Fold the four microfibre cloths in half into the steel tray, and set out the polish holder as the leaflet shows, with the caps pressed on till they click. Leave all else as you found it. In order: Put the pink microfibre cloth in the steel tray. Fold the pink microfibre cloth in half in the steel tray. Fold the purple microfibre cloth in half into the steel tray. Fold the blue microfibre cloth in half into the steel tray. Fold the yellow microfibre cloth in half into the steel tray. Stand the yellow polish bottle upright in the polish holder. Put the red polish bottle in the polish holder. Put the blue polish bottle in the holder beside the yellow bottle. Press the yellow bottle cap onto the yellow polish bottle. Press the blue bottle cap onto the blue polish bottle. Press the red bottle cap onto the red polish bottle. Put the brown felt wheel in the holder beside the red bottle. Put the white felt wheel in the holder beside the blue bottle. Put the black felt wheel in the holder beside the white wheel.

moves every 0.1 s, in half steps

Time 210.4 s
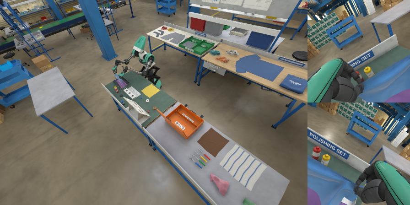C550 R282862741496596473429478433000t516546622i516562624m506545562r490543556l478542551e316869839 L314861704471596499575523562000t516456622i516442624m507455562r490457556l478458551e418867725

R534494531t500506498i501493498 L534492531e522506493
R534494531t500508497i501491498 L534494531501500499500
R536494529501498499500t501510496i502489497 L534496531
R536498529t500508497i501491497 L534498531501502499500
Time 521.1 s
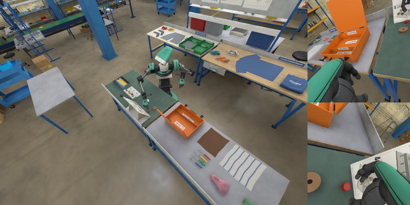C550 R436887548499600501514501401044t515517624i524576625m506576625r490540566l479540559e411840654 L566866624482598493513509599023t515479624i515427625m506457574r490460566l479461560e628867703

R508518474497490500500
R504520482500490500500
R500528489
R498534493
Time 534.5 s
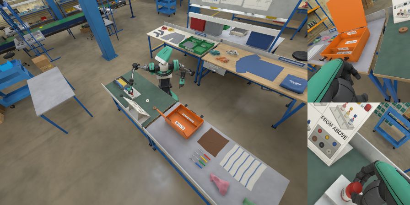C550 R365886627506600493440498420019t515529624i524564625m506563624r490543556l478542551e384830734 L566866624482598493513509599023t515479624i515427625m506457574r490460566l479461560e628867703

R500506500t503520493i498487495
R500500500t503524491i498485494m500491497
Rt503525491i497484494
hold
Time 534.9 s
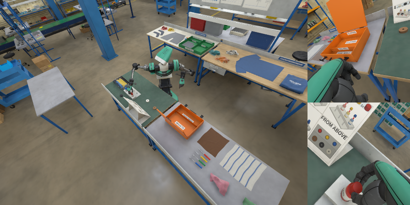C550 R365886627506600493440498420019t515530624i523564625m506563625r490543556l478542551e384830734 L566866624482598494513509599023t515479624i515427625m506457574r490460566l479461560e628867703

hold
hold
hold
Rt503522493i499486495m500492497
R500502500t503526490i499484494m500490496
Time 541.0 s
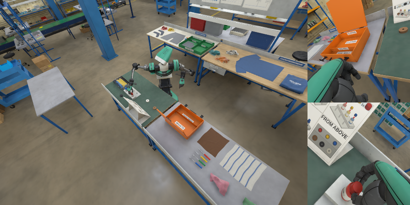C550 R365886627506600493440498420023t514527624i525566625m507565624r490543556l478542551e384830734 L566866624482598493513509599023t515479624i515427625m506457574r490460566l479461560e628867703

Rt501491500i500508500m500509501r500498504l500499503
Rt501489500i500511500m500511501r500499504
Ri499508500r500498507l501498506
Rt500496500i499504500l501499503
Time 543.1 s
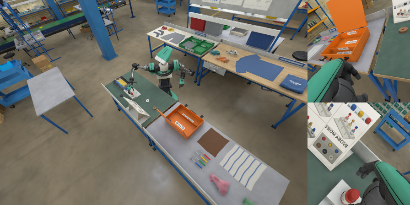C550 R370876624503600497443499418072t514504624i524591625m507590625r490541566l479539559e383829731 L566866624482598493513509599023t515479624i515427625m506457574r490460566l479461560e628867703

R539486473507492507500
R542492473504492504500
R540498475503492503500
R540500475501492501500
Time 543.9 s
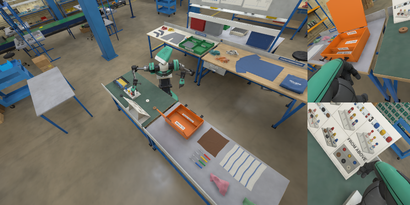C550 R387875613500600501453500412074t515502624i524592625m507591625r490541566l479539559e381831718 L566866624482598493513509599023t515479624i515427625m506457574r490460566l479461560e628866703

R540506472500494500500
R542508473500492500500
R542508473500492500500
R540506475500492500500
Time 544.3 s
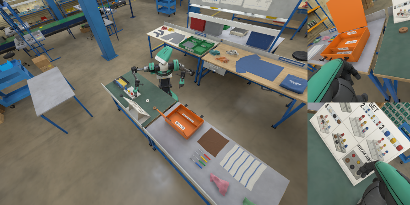C550 R396876607500600501458500409074t515502624i524592625m507591625r490541566l479539559e381832711 L566866624482598493513509599023t515479624i515427625m506457574r490460566l479461560e628866703

R540506475500494500500
R542508473499494499500
R542508471499492499500
R540508472500492500500
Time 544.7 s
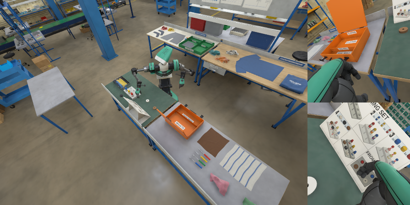C550 R405878601500600500463500407074t515502624i524592625m507591625r490541566l479539559e382833703 L566866624482598493513509599023t515479624i515427625m506457574r490460566l479461560e628866703

R540508472500492500500
R540508472500492500500
R540508472499494501500
R540508472499494501500
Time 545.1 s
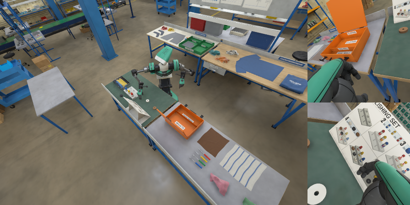C550 R414880595499600500468500405074t515502624i524592625m507591625r490541566l479539559e383835695 L566866624482598493513509599023t515479624i515427625m506457574r490460566l479461560e628866703

R540508472500492500500
R539508471500492500500
R539508471499494499500
R540506469499494499500
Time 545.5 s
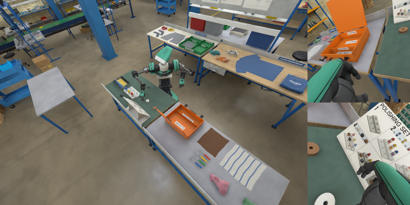C550 R422882589500600500473500404074t515502624i524592625m507591625r490541566l479539559e386837686 L566866624482598493513509599023t515479624i515427625m506457574r490460566l479461560e628866703

R543506466500494500500
R544506465500494500500
R544506465500494500500
R544506462500494500500
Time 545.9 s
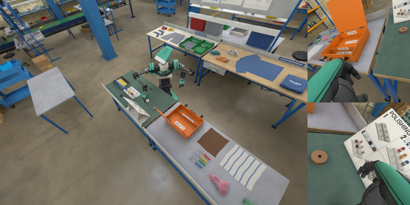C550 R432883581500600501478501403074t515502624i524592625m507591625r490541566l479539559e391839677 L566866624482598493513509599023t515479624i515427625m506457574r490460566l479461560e628866703

R544506462499494501500e527500454
R546506463497494500500
R546506463499494499500
R544508465500494500500
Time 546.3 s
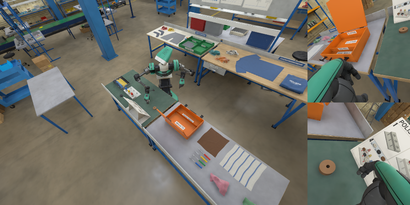C550 R442885573500600500482500402074t515502624i524592625m507591625r490541566l479539559e397839668 L566866624482598493513509599023t515479624i515427625m506457574r490460566l479461560e628867703

R541508465500494500500
R540508466500494500500
R539510468499494499500
R536512471497494500500
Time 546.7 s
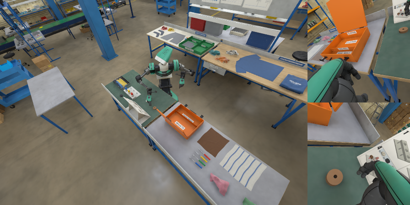C550 R450887566500600501487501401074t515502624i524592625m507591625r490541566l479539559e404841660 L566866624482598493513509599023t515479624i515427625m506457574r490460566l479461560e628867703

R533512471499494501500
R530512474500494500500
R528514479499494499500
R522516482499494499500
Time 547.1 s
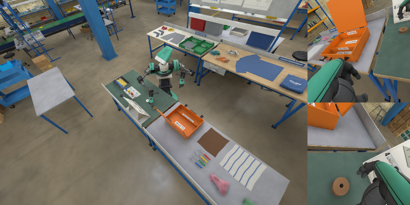C550 R457890560500600500491500400074t515502624i524592625m507591625r490541566l479539559e410843655 L566866624482598493513509599023t515479624i515427625m506457574r490460566l479461560e628867703

R519518485500494500500
R517526488
R513532493
R507528496
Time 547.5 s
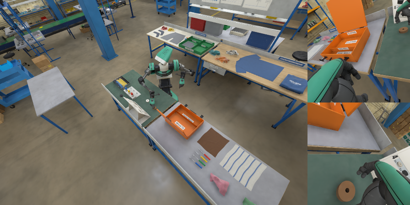C550 R461896558500600501494501400074t515502624i524592625m507591625r490541566l479539559e414845653 L566866624482598493513509599023t515479624i515427625m506457574r490460566l479461560e628867703

R503518497
R500510500
hold
hold
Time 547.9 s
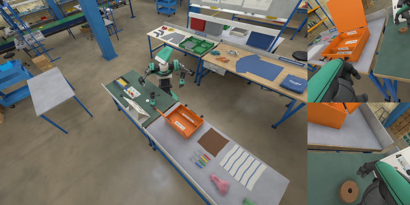C550 R461898557500600500494500400074t515502624i524592625m507591625r490541566l479539559e415846652 L566866624482598493513509599023t515479624i515427625m506457574r490460566l479461560e628867703

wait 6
R500502500
R500506500e500494500
R501510501
R500510500
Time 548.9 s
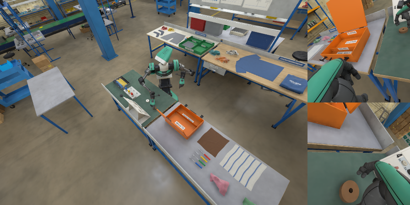C550 R461900557500600500494500400074t515502624i524592625m507591625r490541566l479539559e415845652 L566866624482598493513509599023t515479624i515427625m506457574r490460566l479461560e628867703

R499512501
R499510501
R500510500
R500510500
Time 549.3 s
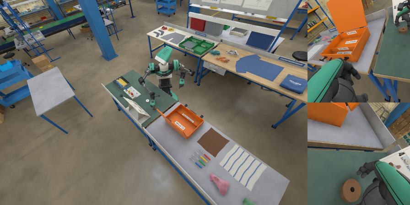C550 R461902557500600500494500400074t515502624i524592625m507591625r490541566l479539559e415846652 L566866624482598494513509599023t515479624i515427625m506457574r490460566l479461560e628867703

R501512501
R501512501
R500510500497498500500
R500510500
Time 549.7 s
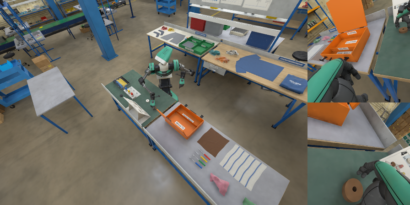C550 R461905557500600499495499400074t515502624i524592625m507591625r490541566l479539559e415848653 L566866624482598493513509599023t515479624i515427625m506457574r490460566l479461560e628867703

R499512501500500500500
R500512500
R500508500
R500506500
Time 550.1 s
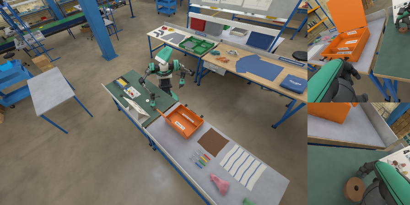C550 R461907557500600500494500400074t515502624i524592625m507591625r490541566l479539559e415849653 L566866624482598493513509599023t515479624i515427625m506457574r490460566l479461560e628867703

R500504500
hold
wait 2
Rt500508500i500495500m500494500
Rt500514500i500489500m500489500
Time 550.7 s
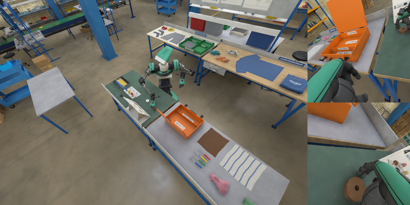C550 R461907557500600500494500400072t515504624i524591625m507590625r490541566l479539559e415849653 L566866624482598493513509599023t515479624i515427625m506457574r490460566l479461560e628867703

Rt500514500i500488500m500488500
Rt500505500i500488500m500489500
Rt500498500i500495500m500495500
Rt501503500i500500499m500500499
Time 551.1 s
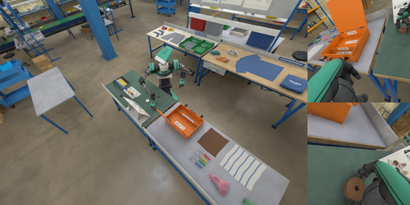C550 R461907557500600500494500400052t514512624i524578626m507578626r490541566l479539559e415849653 L566866624482598493513509599023t515479624i515427625m506457574r490460566l479461560e628867703

Rt501510499i500500499m500500499r500500498l500500498
Rt501516499i499498500m500498499r500500497
Rt501513499i499495500m499495499l501500497
Rt500512499i499492500m499492499r500500497
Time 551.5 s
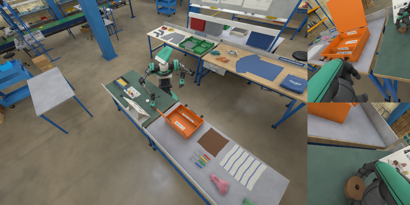C550 R461907557500600500494500400050t515516624i524581625m506580625r490541564l479539557e415849653 L566866624482598493513509599023t515479624i515427625m506457574r490460566l479461560e628867703

Rr500500497l501501498
Rm500492499l500500498
Rt500513498r500500497l500500498
hold
Rr500501497l500501498
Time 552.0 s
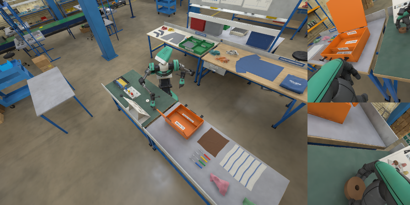C550 R461907557500600500494500400049t515515624i523580626m506579625r490540560l479540554e415849653 L566866624482598493513509599023t515479624i515427625m506457574r490460566l479461560e628867703

R500496503
R500490503
R497476503r500501498l500501498
R497464506
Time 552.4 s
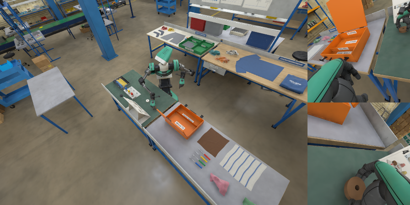C550 R461905558500600500495500400049t515515624i523580626m506579625r490542558l478541552e415848653 L566866624482598494513509599023t515479624i515427625m506457574r490460566l479461560e628867703

R495462509
R492470512
R488476516
R485480522
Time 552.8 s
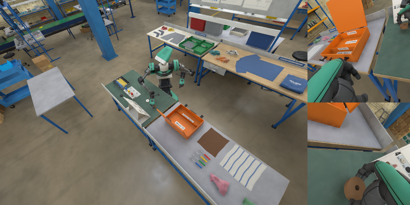C550 R459899560500600500494500400049t515515624i523580626m506579625r490542556l478541551e411846655 L566866624481598493513509599023t515479624i515427625m506457574r490460566l479461560e628867703

R484482526
R481484529
R477484533
R476486537e467486529
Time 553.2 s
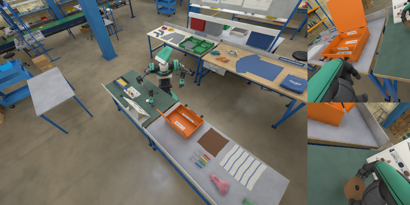C550 R455895566500600499494499400049t515515624i523580626m506579625r490542556l478541551e405845660 L566866624481598494513509599023t515479624i515427625m506457574r490460566l479461560e628867703

R474486539
R473486540
R470490543
R467492543
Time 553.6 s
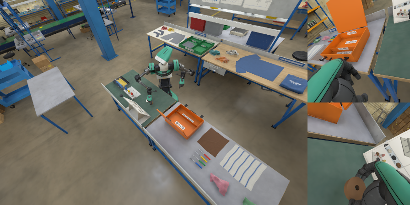C550 R449892575500600499494499400049t515515624i523580626m506579625r490542556l478541551e398842667 L566866624481598494513509599023t515479624i515427625m506457574r490460566l479461560e628867703

R467492543
R467492543
R467492543
R469494542
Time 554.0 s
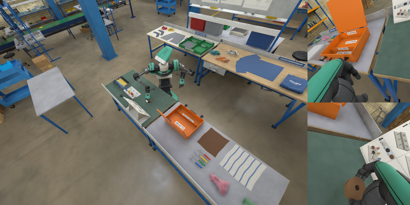C550 R442891584500600499494499400049t515515624i523580626m506579625r490542556l478541551e391840677 L566866624481598494513509599023t515479624i515427625m506457574r490460566l479461560e628867703

R469496539
R470496538
R470496535
R470496535
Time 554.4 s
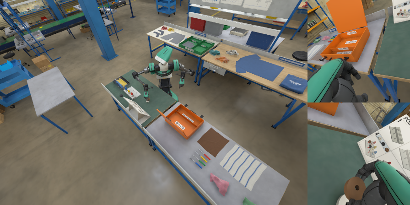C550 R435890592500600499494499400049t515515624i523580626m506579625r490542556l478541551e386839686 L566866624481598494513509599023t515479624i515427625m506457574r490460566l479461560e628867703

R470498535
R471498533500502500500
R471498533t499513498m501494499r500501499
R470498535503502500500
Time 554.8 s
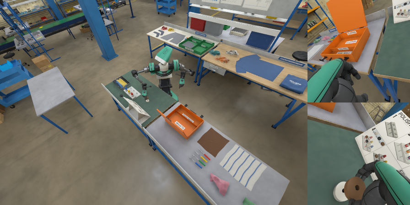C550 R429890599500600499493499400049t514515624i523580626m506579625r490542556l478541551e383836695 L566866624481598494513509599023t515479624i515427625m506457574r490460566l479461560e628867703

R470498535
R468498533
R468498533
R468498533
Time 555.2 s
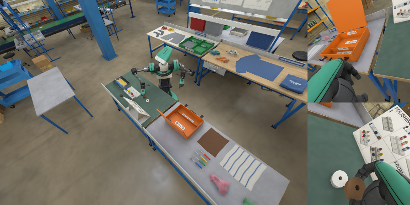C550 R422889607500600500493500400049t513515624i524579626m507579625r490543556l478541551e381833705 L566866624481598494513509599023t515479624i515427625m506457574r490460566l479461560e628867703

R470498535500502500500
R470498535t502513498
R470498535e501492545
R468498533e501498548
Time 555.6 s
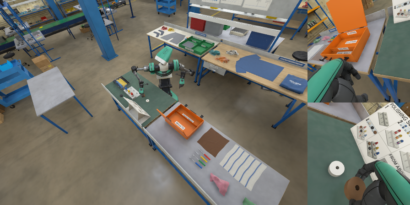C550 R415889614500600500492500400049t514515624i524580626m507579625r490543556l478541551e381831715 L566866624481598493513509599023t515479624i515427625m506457574r490460566l479461560e628867703

R470498532e504494545
R470498532500502500500
R468502533
R468496533
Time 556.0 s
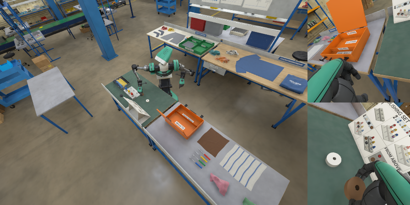C550 R408889621500600500491500400049t514515624i524580626m507579625r490543556l478541551e382829725 L566866624482598493513509599023t515479624i515427625m506457574r490460566l479461560e628867703

R468498533
R468500533
R468500533500502500500
R467500532
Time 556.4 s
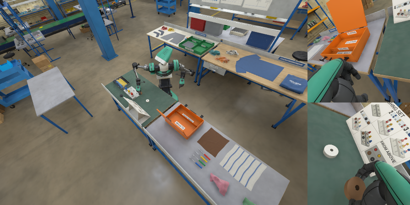C550 R402889628500600500491500400049t514515624i524580626m507579625r490543556l478541551e384826734 L566866624482598493513509599023t515479624i515427625m506457574r490460566l479461560e628867703

R466500531
R463500531e512498536
R461502532
R460502531500502500500
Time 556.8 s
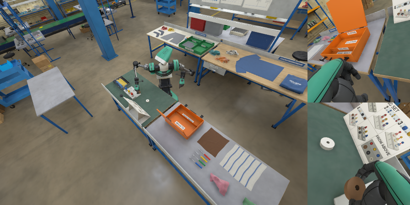C550 R394889635500600500490500400049t514515624i524580626m507579625r490543556l478541551e387825742 L566866624482598493513509599023t515479624i515427625m506457574r490460566l479461560e628866703

R463504528t502513498
R465504525
R468506522
R471510519500502500500
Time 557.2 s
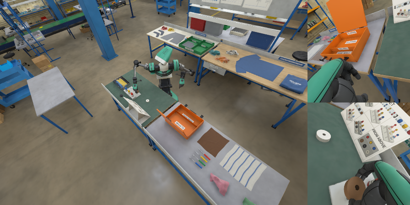C550 R386890640500600500490500401049t515515624i524580626m507579625r490543556l478541551e390824747 L566866624481598494513509599023t515479624i515427625m506457574r490460566l479461560e628867703

R478512515
R485514508
R492510503
hold
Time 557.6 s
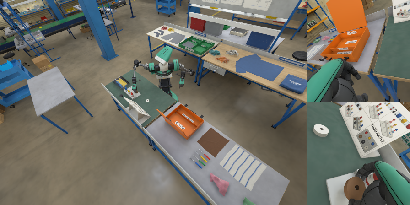C550 R382893642500600500489500401049t515515624i524580626m507579625r490543556l478541551e390824748 L566866624482598493513509599023t515479624i515427625m506457574r490460566l479461560e628867703

hold
hold
R500502500
R500504500
R500504500
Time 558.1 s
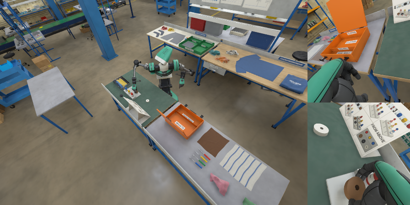C550 R382894642500600500489500401049t515515624i524580626m507579625r490543556l478541551e390824748 L566866624482598493513509599023t515479624i515427625m506457574r490460566l479461560e628867703

R500504500
R500506500
R500506500
R500506500
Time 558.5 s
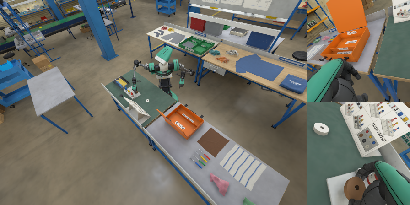C550 R382895642500600500489500401049t515515624i524580626m507579625r490543556l478541551e390824747 L566866624482598493513509599023t515479624i515427625m506457574r490460566l479461560e628867703

R500506500
R500506500
R500508500
R500508500
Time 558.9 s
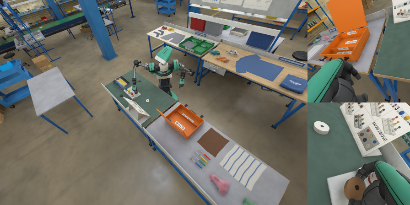C550 R382897642500600500489500401049t515515624i524580626m507579625r490543556l478541551e390824747 L566866624482598493513509599023t515479624i515427625m506457574r490460566l479461560e628867703

R500508500
R500508500
R500508500
R500508500
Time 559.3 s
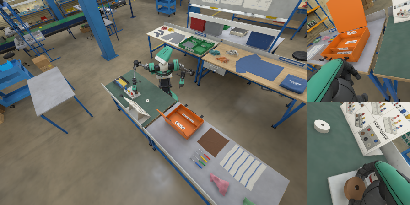C550 R382898642500600500489500401049t515515624i524580626m507579625r490543556l478541551e389824746 L566866624482598493513509599023t515479624i515427625m506457574r490460566l479461560e628867703

R500508500e500508500
R500508500
R499508501
R499506501
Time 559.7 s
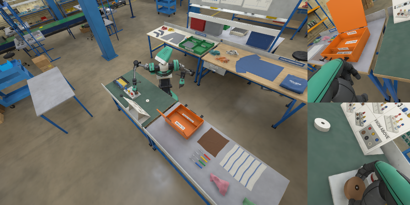C550 R382900642500600500489500401049t515515624i524580626m507579625r490543556l478541551e389825746 L566866624482598493513509599023t515479624i515427625m506457574r490460566l479461560e628867703

R500508500
R500508500
R500508500
R500508500
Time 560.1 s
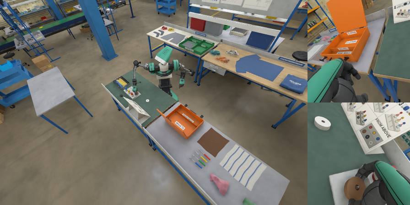C550 R382902642500600500489500401049t515515624i524580626m507579625r490543556l478541551e389825745 L566866624482598493513509599023t515479624i515427625m506457574r490460566l479461560e628867703

R501508501
R501508501
R500508500
R500508500
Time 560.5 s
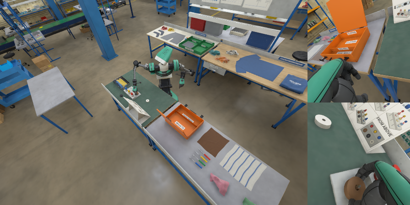C550 R382904642500600500489500401049t515515624i524580626m507579625r490543556l478541551e389825745 L566866624482598493513509599023t515479624i515427625m506457574r490460566l479461560e628867703

R500506500
R500506500
R500508500
R500506500
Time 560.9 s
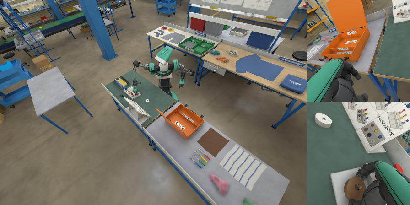C550 R382905642500600500489500401049t515515624i524580626m507579625r490543556l478541551e388825744 L566866624482598493513509599023t515479624i515427625m506457574r490460566l479461560e628867703

R500500500
hold
R500500500
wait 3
Rt500511499i500494499m499494499
Rt500505500i500498500m500498500
Rt500499500i500501500m500501500
Rt500499500
